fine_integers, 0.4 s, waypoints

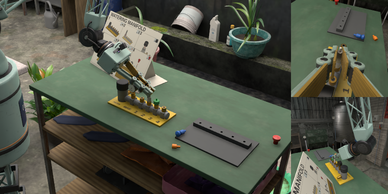R 656 15 116, 59 -59 -55, -71 -70 0, 10. Base. Camera 217 -1399 976, 25 82 -52, 96 -29 1
65592,1532,11597,22988,-9589,12311,979,0,0,0

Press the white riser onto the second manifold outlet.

65753,1362,10773,22997,-9596,12200,6,7,1,-1
